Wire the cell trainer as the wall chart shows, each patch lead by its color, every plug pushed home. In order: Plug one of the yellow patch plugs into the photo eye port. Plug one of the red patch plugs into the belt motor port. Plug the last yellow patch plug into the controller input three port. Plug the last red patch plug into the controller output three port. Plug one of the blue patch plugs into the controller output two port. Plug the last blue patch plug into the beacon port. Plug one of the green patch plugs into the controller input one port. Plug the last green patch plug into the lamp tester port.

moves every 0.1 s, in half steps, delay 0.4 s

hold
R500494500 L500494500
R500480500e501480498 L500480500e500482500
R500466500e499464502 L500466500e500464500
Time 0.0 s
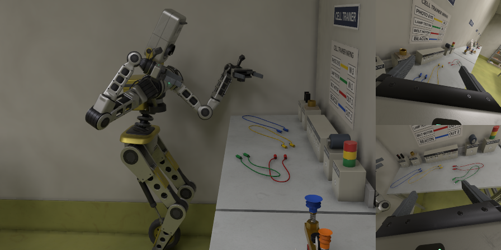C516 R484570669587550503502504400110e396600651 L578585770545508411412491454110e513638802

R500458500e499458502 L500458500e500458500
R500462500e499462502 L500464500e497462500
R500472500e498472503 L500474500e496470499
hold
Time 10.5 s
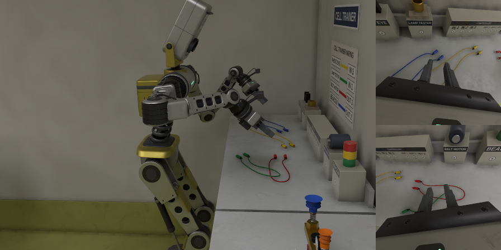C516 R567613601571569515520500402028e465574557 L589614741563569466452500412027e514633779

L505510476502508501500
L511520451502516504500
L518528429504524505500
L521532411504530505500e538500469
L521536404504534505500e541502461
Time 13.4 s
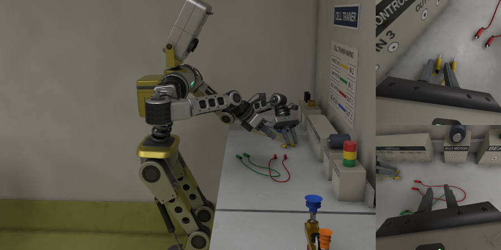C516 R568614602571569514520500402028e467574557 L606648672517581444404500472027e541627743

hold
hold
hold
L502486501
L502462501
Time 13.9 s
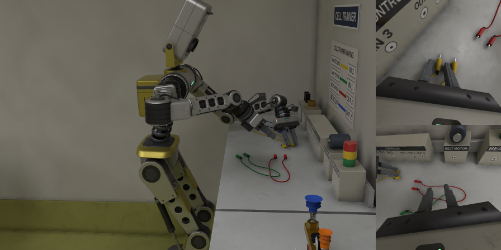C516 R568614602571569514520500402028e467574557 L606649671517581444404500472020e541627743

L503446517500496500500
L505446544500488500500
L508458573500482500500e493502540
L511478596500476500500e482510551
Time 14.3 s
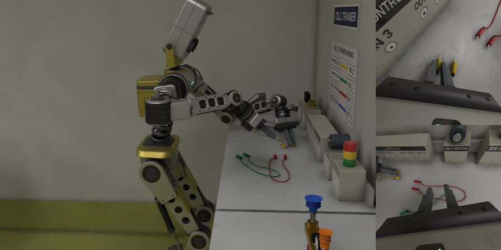C516 R568614602571569514520500402028e467574557 L606648671517581444404500472011e542627743

L512496608500472500500e475512561
L513500614500472500500e471510563
L513498614500472500500e472506559
L514498612500472500500e471504556
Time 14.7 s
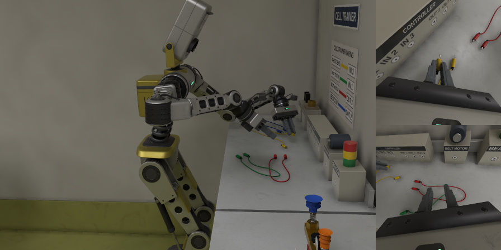C516 R568614602571569515520500402028e467574557 L607637680522581445407500464011e543625748

L512498611500472500500e472500554
L513498614500472500500e472498551
L513498614502470501500e473496547
L513498614502470501500e475494544
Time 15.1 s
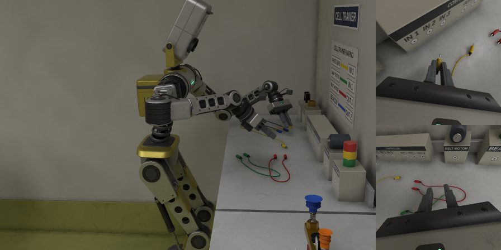C516 R568614602571569515520500402028e467574557 L610636705533580451416500445011e536627761

L513498614500472500500e475492541
L513500614500472500500e476490539
L513500614500472500500e479488535
L511498613500472500500e482488531
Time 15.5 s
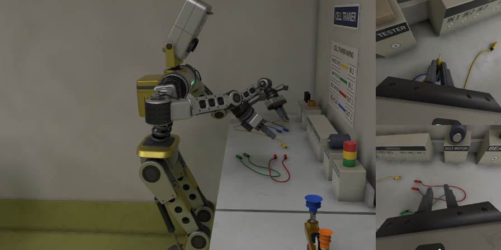C516 R568614602571569515520500402028e467574557 L613635729542581459430500428011e530627772

L511498613502470501500e486486529
L514498612502470501500e489486524
L527506597500468500500
L546514572501466498500
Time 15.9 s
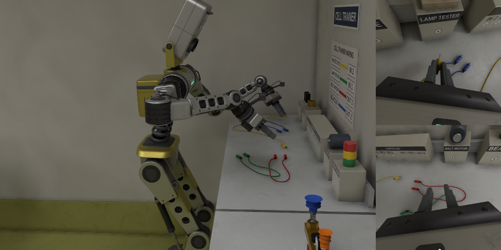C516 R568614602571569515520500402028e467574557 L616635754550580468447500415011e525625781

L553518542503470500500
L549518514502476501500
L534512501501486498500
L515506496501494498500
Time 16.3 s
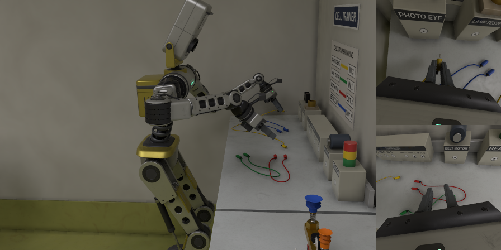C516 R568614602571569515520500402028e467574557 L619635778556581480467499406011e524622786

L504502498
L501498498
hold
hold
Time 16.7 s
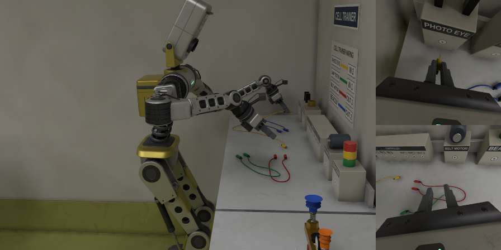C516 R568614601571569514520500402028e467574557 L629639783558581491484500401011e530620783

L507500498498500499500
L514502495
L521502495
L525500496
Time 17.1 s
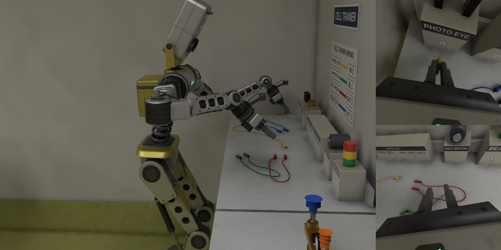C516 R568614602571569514520500402028e467574557 L630639783558581492485500401011e530620782

L525498496
L522500497
L520500497
L520500497
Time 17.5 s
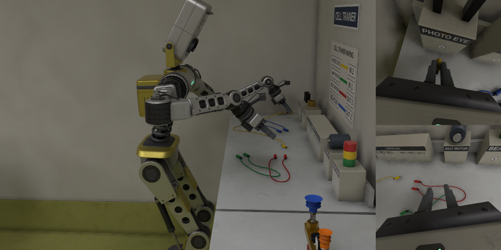C516 R568614602571569514520500402028e467574557 L633639782559580491485500401011e532619781

L518500496
L518500496
L518500496
L521500495
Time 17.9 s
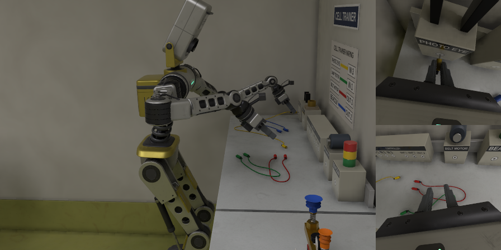C516 R568614602571569514520500402028e467574557 L638639782558581491485500401011e537616779

hold
hold
L503500500499500494500
L496500499e488514499
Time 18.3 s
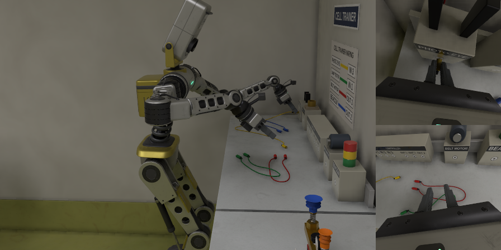C516 R568614602571569515520500402028e467574557 L640639781558581491485500401011e539614778

L494500498
hold
hold
L496500499499502502516
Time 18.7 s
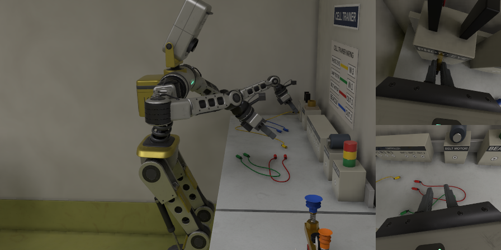C516 R568614602571569514520500402028e467574557 L640639781559580491485500401011e540614777

hold
hold
hold
R502500501 L500496500
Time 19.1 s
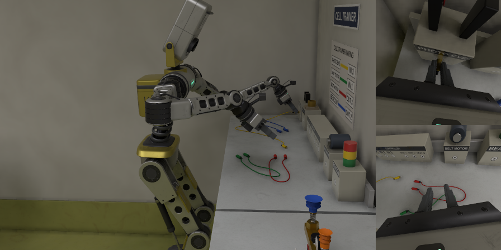C516 R568614602571569514520500402028e467574557 L640639781560580491486500401011e539616777

R505506506500492503500 L494480501
R509512514499484504500 L486460499
R515518521499476504500 L470450490500504500500
R520520527499468504500 L453448475500506497500
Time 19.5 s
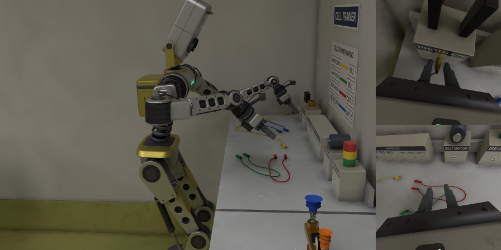C516 R568614602571569514520500402028e467574557 L640639781559580491485500401027e539616777

R520522530496464505500 L439458458499510494500
R520524530496464505500 L430472443499516494500e456536509
R520526530496466505500 L426478435498518496500
R520524530496466505500 L426478432496516495500
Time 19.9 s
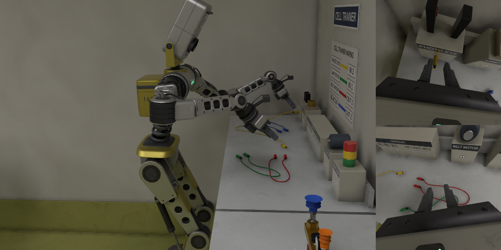C516 R571617605566571524534500406028e471573556 L635630780559580490483500401027e537615779

R520524530496464505500 L424478434498516493500
R520526527496464505500 L424480434498516493500
R520526527495464504500e555498513 L424478434496518495500e465526497
R520524527495464504500 L424478434496518495500
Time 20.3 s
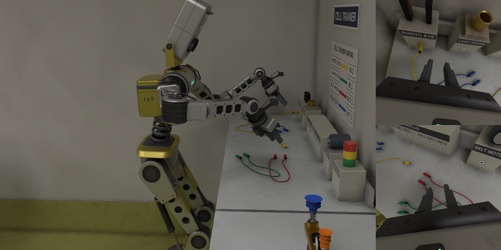C516 R575622612555575538557500418028e481574557 L620624768562577483473500404027e528622782

R520522527495464504500 L426480435496516495500
R518524526495466504500 L432482440496516495500
R518526526493466502500 L449486455497512498500
R518526526493464502500 L465490469498508499500
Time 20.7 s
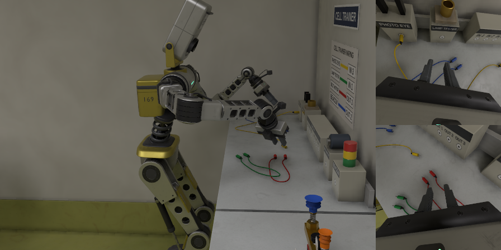C516 R580628618540578549577500437028e492574559 L603618754563573474461500408027e519627783

R518524526493466502500 L483496483498504499500
R518520523494470501500 L495500494
R513516517496476502500
R509512512497484500500
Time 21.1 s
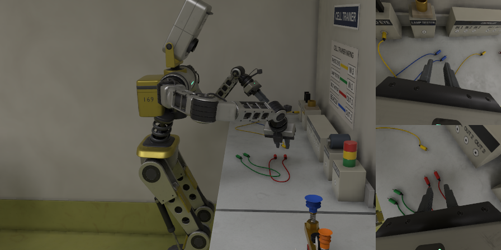C516 R584633624524581554591500459028e504576563 L591615743563570467453500412027e514630783

R506506505498492499500
hold
hold
hold
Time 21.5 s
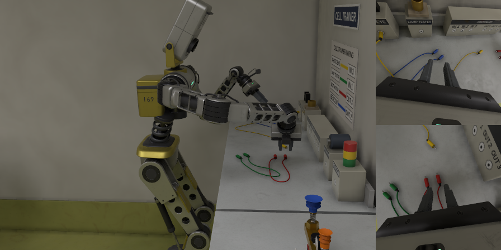C516 R587637628511583555598501479028e515578570 L589615741563570466452500412027e513631782

R500512513500498500500
R504526525
R506538532500498500500 L500500500
R506540532500498500500
R504536525
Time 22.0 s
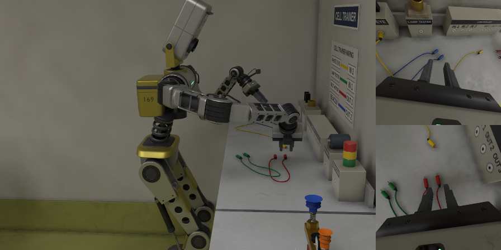C516 R588638628510583555598500482028e516579571 L589615741563570466452500412027e513631782

R504528515
R500516507
R500506503
hold
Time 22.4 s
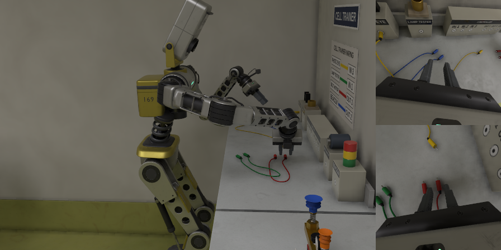C516 R589645635509583555599500484028e520582574 L589615741563570466452500412027e513631782

hold
R500500500498500499472
hold
hold
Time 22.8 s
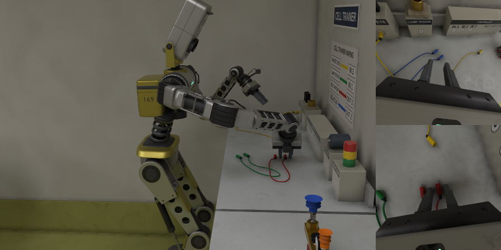C516 R589649637509583555599500483028e522584576 L589614741563570466452500412027e513631782

hold
R500496500
R498476499
R500454497500502500500e496472492
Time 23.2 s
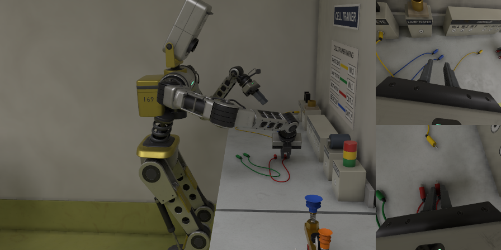C516 R589649637509583555599500483012e522584576 L589615741563570466452500412027e513631782

R502444487500510500500
R502448477502520501500
R501466468502530501500
R503486462500536500500
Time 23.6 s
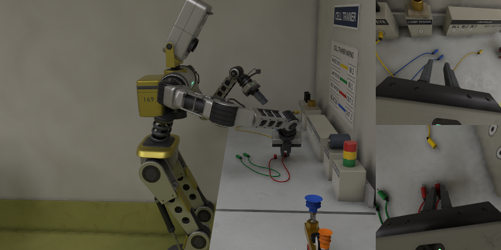C516 R589645637510583555599500483012e521583575 L589615741563570466452500412027e513631782

R503498460500536500500
R503500460500536500500
R503498460500538500500
R501498458500538500500
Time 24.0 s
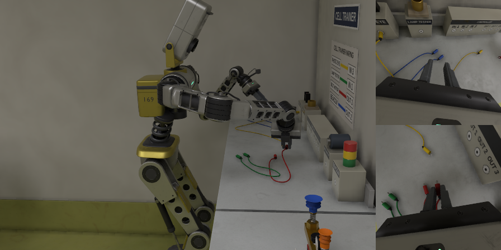C516 R589636631519583552594500466012e517577571 L589615741563570466452500412027e513631782

R501498458500536500500
R501500458500536500500
R502498457500538500500
R502498457500538500500e476486489
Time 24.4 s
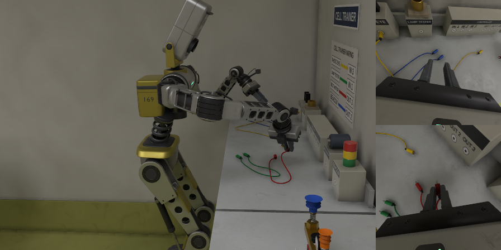C516 R590636622533583545581500441012e510575566 L589615741563570466452500412027e513631782

R499498457500538500500
R499498457500536500500
R499498457499536502500
R499498457499538502500
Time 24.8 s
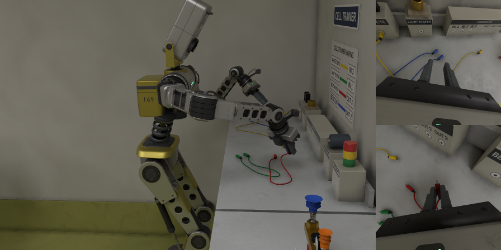C516 R590636613544583534562500421012e504574563 L589615741563570466452500412027e513631782

R499498457500538500500
R502500457500538500500
R508502459500538500500
R516506465500538500500
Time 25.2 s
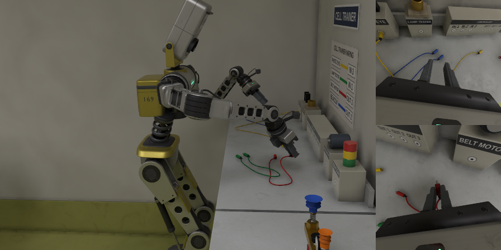C516 R590635604551583521538500407012e499572561 L589615741563570466452500412027e513631782

R530512473500536500500
R541518478498532499500
R540516487500526500500e545500521
R529512491500518500500e533494517
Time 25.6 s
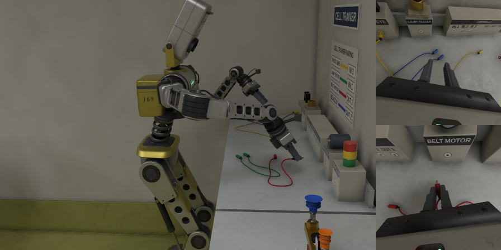C516 R591635595555583505510500400012e497572561 L589615741563570466452500412027e513631782

R516504495e518500509
hold
R500500500500502500500
hold
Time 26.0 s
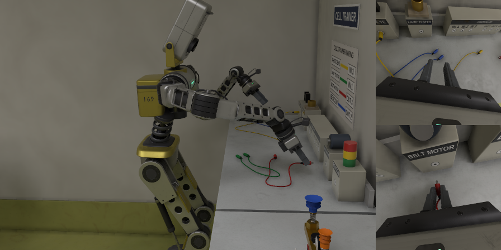C516 R599639591555583493488500401012e505573564 L589614741563570466452500412027e513631782

R500500503
hold
R507498500
R514498501500498497500
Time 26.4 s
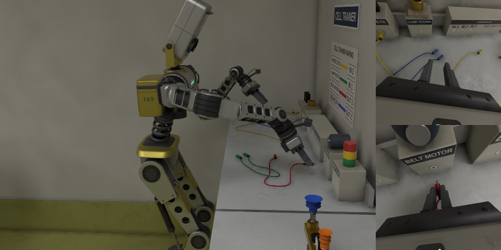C516 R600639590555583491485500401012e507573565 L589615741563570466452500412027e513631782

R523500499
R525500496
R525500496
R522500497
